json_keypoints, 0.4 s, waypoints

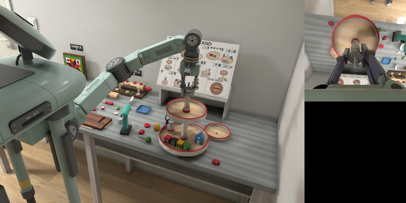R 630 -400 310, 0 0 -100, -11 99 0, 30. Base. Camera -345 -664 816, 79 36 -49, 42 -91 1
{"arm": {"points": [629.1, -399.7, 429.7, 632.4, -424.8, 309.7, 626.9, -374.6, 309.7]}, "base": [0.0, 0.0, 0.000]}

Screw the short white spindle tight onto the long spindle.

{"arm": {"points": [629.0, -399.4, 429.6, 627.6, -423.4, 309.6, 631.5, -375.6, 309.6]}, "base": [0.1, 0.2, 0.000]}
